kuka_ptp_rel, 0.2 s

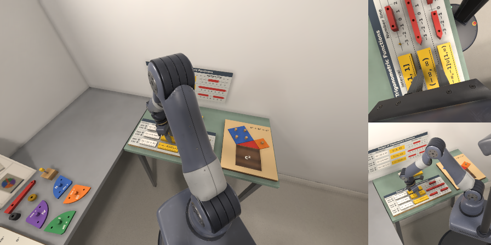R joints -4 47 89 -11 59 -41, 464 -10 43, -24 -17 -95, -77 63 8, 33. Torso joints 497. Base. Camera 12 121 719, 59 -28 -76, -42 -91 0

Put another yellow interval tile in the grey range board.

PTP_REL {A1 -0.28, A2 -0.02, A3 0.46, A4 -1.06, A5 -0.83, A6 1.36}
GRIP(0.0)
